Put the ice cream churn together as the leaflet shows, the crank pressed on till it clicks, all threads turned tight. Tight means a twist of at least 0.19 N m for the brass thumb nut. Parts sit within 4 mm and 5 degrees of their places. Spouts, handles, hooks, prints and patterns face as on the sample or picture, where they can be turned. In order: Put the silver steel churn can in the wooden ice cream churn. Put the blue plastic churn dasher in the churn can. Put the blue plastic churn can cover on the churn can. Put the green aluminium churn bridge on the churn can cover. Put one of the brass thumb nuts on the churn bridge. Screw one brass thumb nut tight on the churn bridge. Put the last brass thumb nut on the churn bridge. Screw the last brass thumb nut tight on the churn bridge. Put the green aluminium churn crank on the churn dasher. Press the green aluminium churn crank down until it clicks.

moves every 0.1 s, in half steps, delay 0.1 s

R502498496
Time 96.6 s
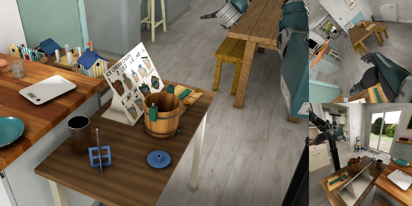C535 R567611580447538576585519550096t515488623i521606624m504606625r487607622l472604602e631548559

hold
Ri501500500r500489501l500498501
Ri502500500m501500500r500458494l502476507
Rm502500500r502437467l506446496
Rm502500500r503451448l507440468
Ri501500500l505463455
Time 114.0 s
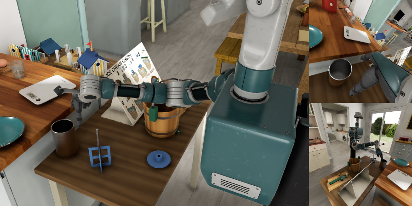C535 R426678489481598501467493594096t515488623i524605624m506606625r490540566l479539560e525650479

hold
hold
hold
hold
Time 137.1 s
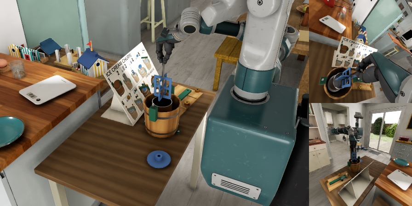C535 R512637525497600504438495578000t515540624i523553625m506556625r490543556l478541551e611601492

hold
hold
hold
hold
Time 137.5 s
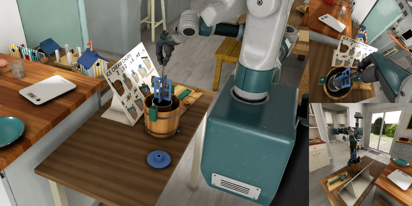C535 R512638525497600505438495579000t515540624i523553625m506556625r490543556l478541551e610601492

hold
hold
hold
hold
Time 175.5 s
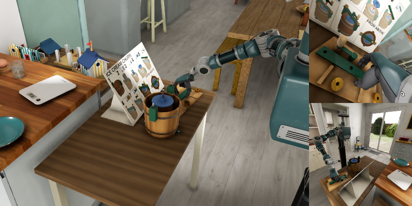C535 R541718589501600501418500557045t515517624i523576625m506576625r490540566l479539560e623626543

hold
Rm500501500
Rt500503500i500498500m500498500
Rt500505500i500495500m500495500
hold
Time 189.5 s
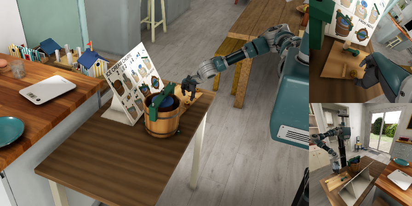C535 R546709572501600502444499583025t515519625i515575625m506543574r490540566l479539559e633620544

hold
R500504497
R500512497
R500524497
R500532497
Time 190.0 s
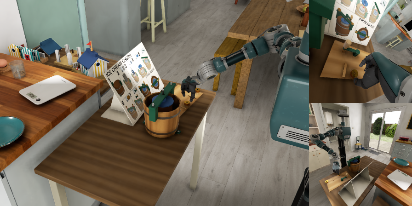C535 R546711572501600502444499583025t515519625i515575625m506543574r490540566l479539559e632620544

R500532497
R500528497
R500522497
R501516499
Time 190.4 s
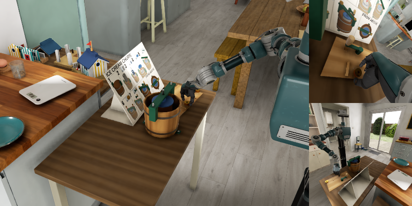C535 R546718572501600502443499582025t515519625i515575625m506543574r490540566l479539559e630624543

R500508497
hold
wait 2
Rt500505500i500495500
hold
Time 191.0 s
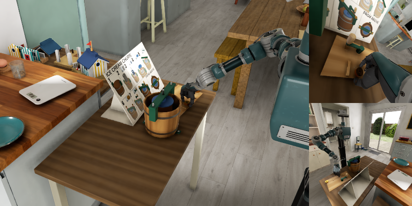C535 R546719572500600502444499583025t515519625i515575625m506543574r490540566l479539559e629625543

Rt500505500i500495500
Rt500505500i500494500
Ri500494500
R503500497t500505500i500493500
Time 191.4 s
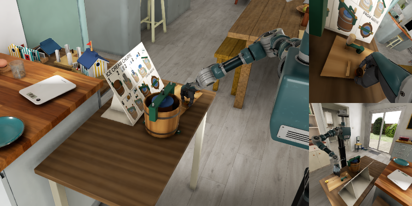C535 R546719572500600502443498582018t515525625i515571626m506543574r490540566l479539559e629625543

Rt500505500i500493500
Rt500502499i501495499
Rt500507498i501490497m500500499r500500499l500500499
Rt501513496i502486495m500500497r500500497l500500497
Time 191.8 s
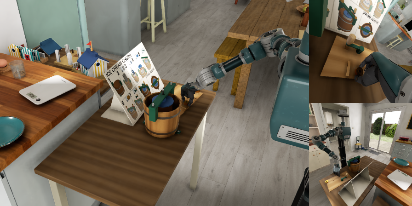C535 R546718572500600502443498582014t515527625i515568626m506543574r490540566l479539559e629625543

Rt501516496i502485496l501500497
Rm500500497r500500497
Rt501515496m500500497r500500497l501501498
Rm500500497r500500497l500500498
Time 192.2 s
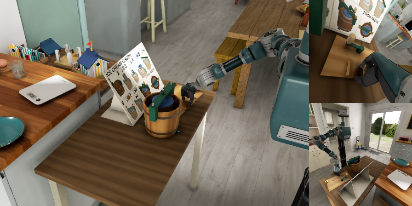C535 R546719572501600502443499582012t515528624i515566625m506543571r490540563l479539557e629625543

Rm500500497r500500497l500500498
R500494497m500500497r500500497l500500498
R500484497
R499464499m500500497r500501498l500501498
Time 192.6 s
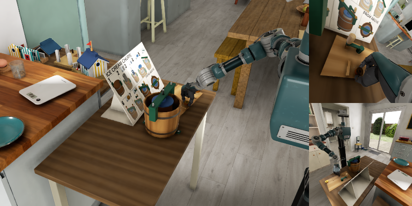C535 R546718572501600502443499582012t516528624i515567626m506543567r491540559l479540553e630624543

R500438497499498501500
R500414497500492500500
R503396497500486500500m500501498r499501499l500501499
R500386497500482500500
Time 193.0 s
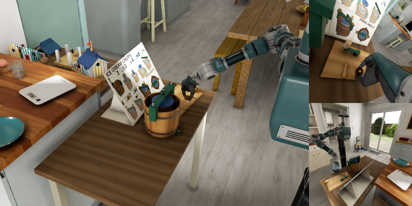C535 R546708572501600501442499581012t516528624i515567626m506543564r491541558l479540552e633620544

R500382497500480500500
R495382491500480500500t500514496m500501500r500501499
R488386481500478500500
R477396462500476500500
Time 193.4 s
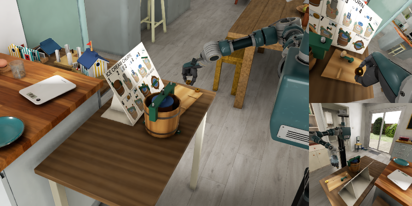C535 R546682571500600502430499572012t516528624i515567626m506545563r490542556l478541551e643610542

R461412441500474500500
R451434423500474500500
R442456410500474500500
R436474404500476500500e448508514
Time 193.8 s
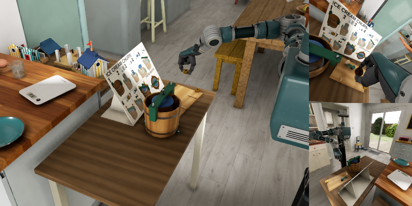C535 R538665559500600502418499558013t515528624i515567626m506545563r490542556l478541551e639610543

R435488403499478499500
R436494401500480500500
R438498400499480501500
R435496400499480501500
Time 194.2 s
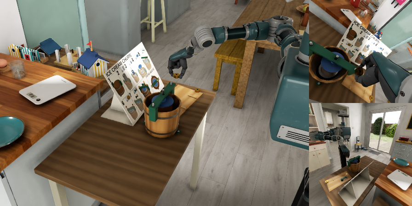C535 R526663542501600502411500546013t515528624i515567626m506545563r490542556l478541551e629612545

R435496403500482500500
R435500400500480500500
R436502401500480500500e413518492
R443506409499480501500e420514488
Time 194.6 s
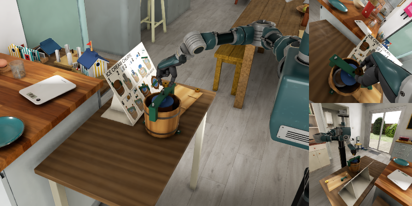C535 R511663519500600501405500532013t515528624i515567626m506545563r490542556l478541551e608617545

R449510422500482500500e433516488
R465516443500486500500e453516489
R479520465501490501500e475512493
R494516484
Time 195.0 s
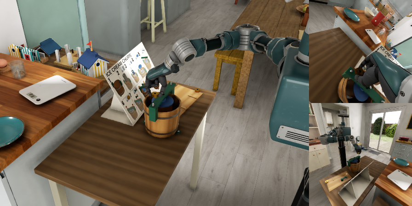C535 R501666505500600501402500521013t515528624i515567626m506545563r490542556l478541551e597620542

R499506493499498501500
hold
hold
hold
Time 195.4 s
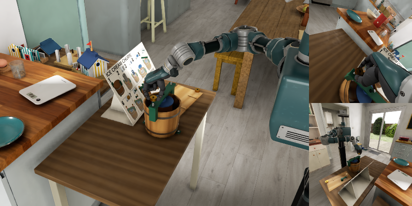C535 R501668504500600501402500519013t515528624i515567626m506545563r490542556l478541551e596621542

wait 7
R500500497
R500502497
R502506496
R502508496
R502510496
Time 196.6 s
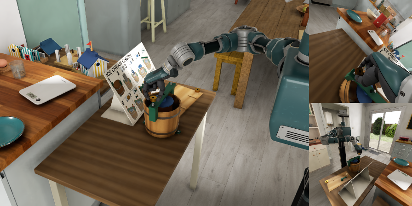C535 R501669504500600501402500519013t515528624i515567626m506545563r490542556l478541551e596621542

R502510496
R502510496503500500500
R502510496
R502510496
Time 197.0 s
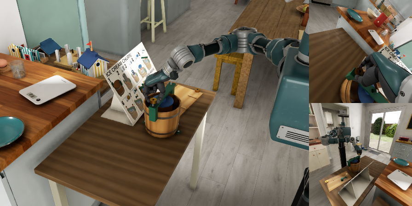C535 R501671504500600501402499519013t515528624i515567626m506545563r490542556l478541551e596622542

R500510497
R500508497
R500508497
hold
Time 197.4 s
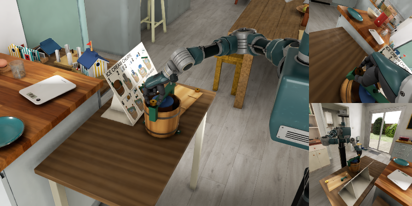C535 R501673504500600502402499519013t515528624i515567626m506545563r490542556l478541551e596623542

R500498497
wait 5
Rt501512497i502488497
Rt500505499i501495499
Rt500499500i500501500
Rt500499500i500501500
R503500497t500499500i500502500
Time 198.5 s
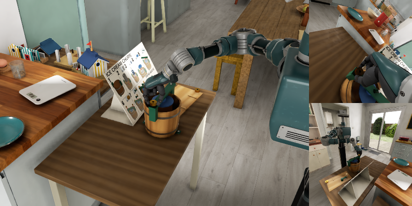C535 R501673504500600502402499519015t515526624i515568626m506545563r490542556l478541551e596623542

Rt500498500i500502500
Rt500496500i500504500r500500501
Rt500493500i500506500m500499505r500498503l501498502
Rt500494500m500498507r500498506l500498505
Rm500498508r500499504
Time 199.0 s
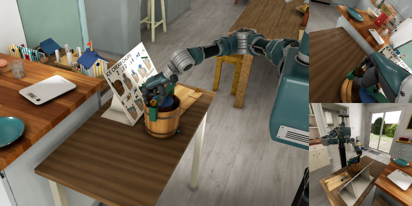C535 R501673504500600502402499519024t515520624i515575626m506544567r490540560l479539554e596623542

Rm500500506r500500503
R500498497r500500502l501500502
Rm500501502r500500502
R509498495r500500502l501500502
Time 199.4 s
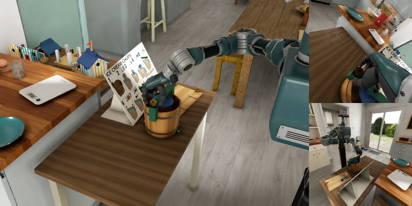C535 R501673504500600502402499519026t515519624i515576626m506544573r490540563l479539557e596623542

R519498494m500500501r500500502l500500502
R525498504r500500502
R525500516l500500501
R530500516i500497499
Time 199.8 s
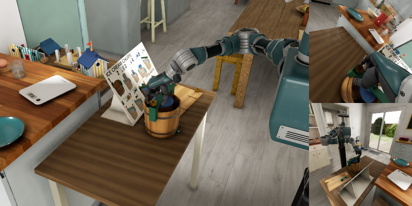C535 R504673505499600502402499519028t515519624i515579626m506544574r490540565l479539559e599623542

R535500504i500495499
R535500488i501494499
R529500472i501493500
R514500458i502492500
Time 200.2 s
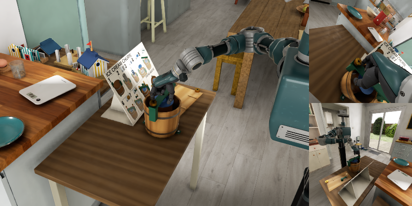C535 R510673507499600502402499520028t515518624i513579625m506544574r490540566l479539559e605622544

R496500453
R478502460i502499500
R466502477i501504501
R465502499i500507501
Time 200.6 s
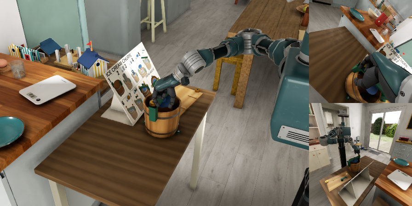C535 R508673498499600502402499519022t515518624i516567624m506544574r490540566l479539559e600624542

R469500514i499508501
R483500526i499508501
R495498537i498508500
R512500538
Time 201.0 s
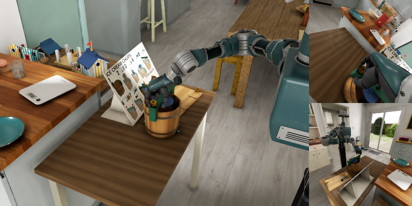C535 R503673501500600502402499518027t515519624i517577626m506544574r490540566l479539559e597624542

R524500527i498499500e529484509
R532500506i499497500e528486507
R533498492i500495500e527494506
R528500478i501494500
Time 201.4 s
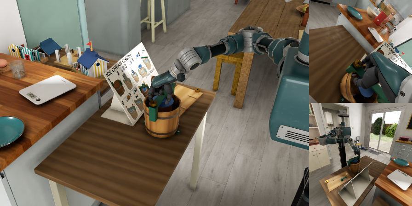C535 R508673507500600502402499519029t515518624i514581626m506544574r490540566l479539559e603622544

R518500466i502493500
R503500455i502492500
R486500451i502492499
R468502461
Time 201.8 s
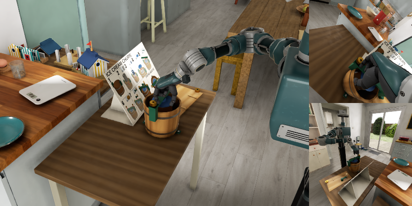C535 R512673502499600502402499521023t515518624i515569625m506544574r490540566l479539559e605623544

R461502486i501505501
R467502511i500507501
R477500526i500508501
R491500532i499507501
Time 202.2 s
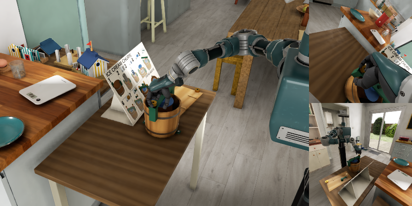C535 R504673500500600502402499518025t515519624i517573625m506544574r490540566l479539559e597624542

R506500537i498505501
R521500530
R532498515i499498500
R534498496i499496499
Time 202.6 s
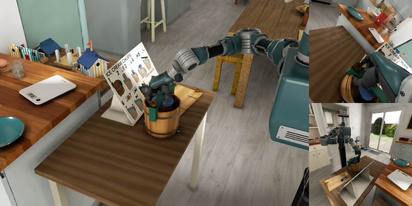C535 R506673506500600502402499519029t515519624i515581626m506544574r490540566l479539559e601623543

R531500481i500494499
R520500469i501493499
R507498456i502492500e487500498
R490498455i502494500
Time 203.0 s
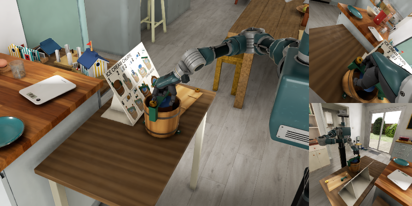C535 R512674504500600502402499521025t515518624i514573625m506544574r490540566l479539559e605623544

R473500460
R464502484i501503501
R463502503i500506501
R473500521i500507501
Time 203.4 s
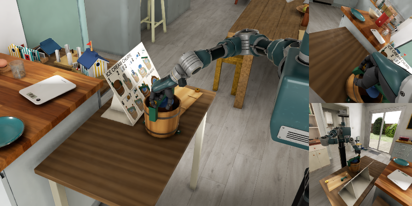C535 R506674499500600502402499519023t515518624i516569625m506544574r490540566l479539559e598624542

R484498530i499507501
R501500537i498507500
R516500536
R529500520i498499499
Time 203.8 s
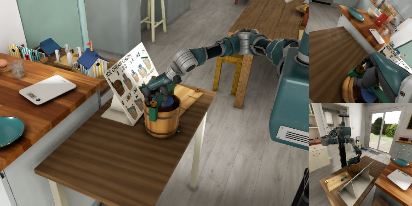C535 R504674504500600502402499519028t515519624i516580626m506544574r490540566l479539559e599624542

R534500505i499496500
R524498494
Ri501494500
Ri501493500
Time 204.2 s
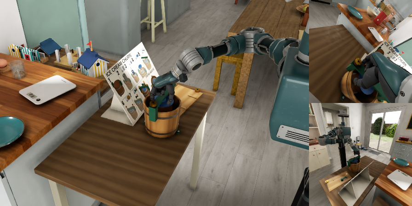C535 R510674507500600502402499520028t515518624i513580625m506544574r490540566l479539559e605623544

Ri502493500
Ri502493500
R505500490i502493499
R506500486
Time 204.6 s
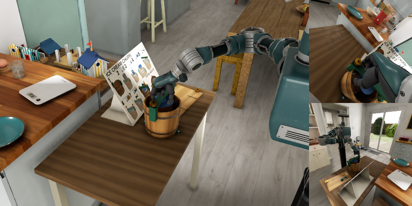C535 R509674507500600502402499520027t515518624i514577626m506544574r490540566l479539559e605623544

R508500482
R508500482i502495500
R505500479
R503500476
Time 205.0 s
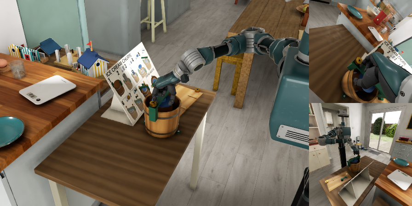C535 R511674506500600502402499520025t515518624i514574625m506544574r490540566l479539559e606623544

R500500476i503498500
R499500477
R496502477i502503501
R493502480i501506501
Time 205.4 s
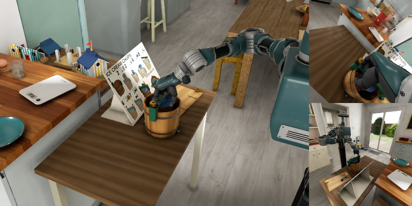C535 R512673503499600502402499520022t515518624i516567624m506544574r490540566l479539559e605623543

R491502484i501508502
R491500490i500509501
R489500491i499510501
R486500491i499511501
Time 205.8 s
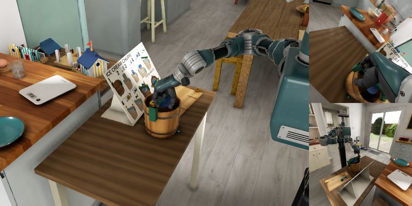C535 R511674500500600502402499519023t515519624i517569625m506544574r490540566l479539559e603624543

R485500492i498513501e485496498
R482500495i498514501
R483500499i498513500
R486500505i498511500
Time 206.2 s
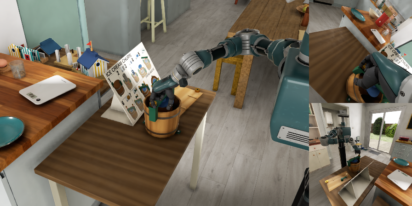C535 R508674498500600502402499519025t515519624i516574626m506544574r490540566l479539559e600624542

R487498506i497510500
R487498506
R487498509
R490498509i498501500
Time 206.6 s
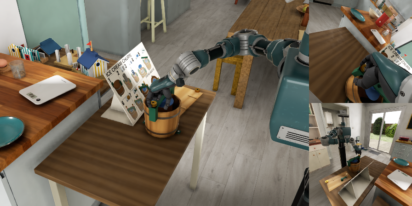C535 R506674499500600502402499519029t515518624i515582626m506544574r490540566l479539559e598624542

R492498509i499500500
R494498511i499497500
R495498510i500496500
R498498510i500495500
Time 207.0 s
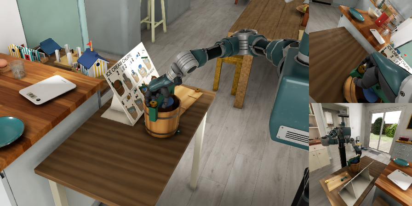C535 R504674502500600502402499519029t515518624i514581626m506544574r490540566l479539559e598624542

R499498508i501495499
R502500509i501495499
R505500512i500495499
R508498512i500495500
